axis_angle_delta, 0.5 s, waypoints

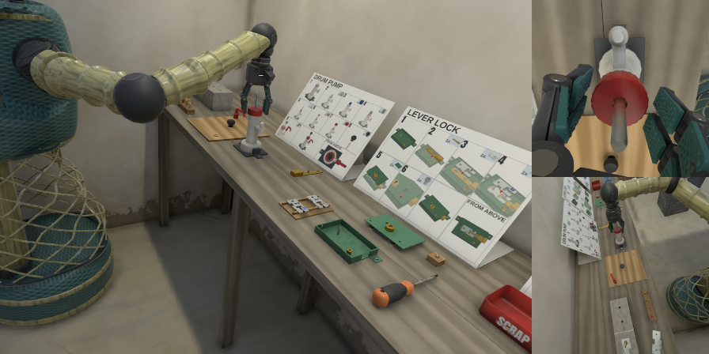R 606 -646 1011, 0 -1 -100, -88 47 0, 64. Camera -170 -1532 1348, 63 63 -45, 75 -65 13

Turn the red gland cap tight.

position: 0.0 0.1 0.0; rotation: 0.00 0.01 1.00 26.4
